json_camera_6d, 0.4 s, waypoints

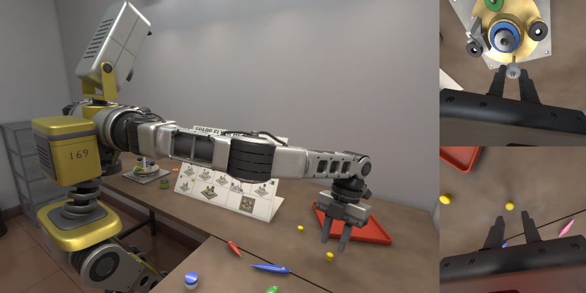R 294 248 576, -15 98 16, 64 22 -73, 31. L -332 41 1119, 14 93 35, -43 -26 87, 24. Base. Camera 453, 1 -96 -28
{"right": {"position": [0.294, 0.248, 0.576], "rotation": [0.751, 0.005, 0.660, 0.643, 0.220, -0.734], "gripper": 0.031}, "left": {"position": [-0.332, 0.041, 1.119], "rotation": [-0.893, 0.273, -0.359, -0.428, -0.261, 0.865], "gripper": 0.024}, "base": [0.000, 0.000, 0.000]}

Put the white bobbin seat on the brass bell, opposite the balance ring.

{"right": {"position": [0.294, 0.248, 0.576], "rotation": [0.751, 0.005, 0.660, 0.643, 0.220, -0.734], "gripper": 0.031}, "left": {"position": [-0.332, 0.074, 1.129], "rotation": [-0.893, 0.269, -0.360, -0.428, -0.262, 0.865], "gripper": 0.000}, "base": [0.000, 0.000, 0.000]}
